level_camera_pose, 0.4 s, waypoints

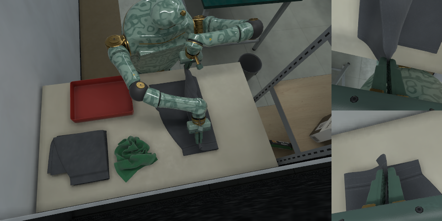R 233 1027 245, 13 77 -63, -98 0 -19, 7. L 171 916 632, -1 100 7, -98 0 -19, 4. Base. Camera 1136, 5 93 37, 100 -6 0
R558757311513577437402500481007 L543729408499600507402500481004 B500500500

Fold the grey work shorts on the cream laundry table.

R559757311512577437402500481004 L543729408499600507402500481000 B500501500
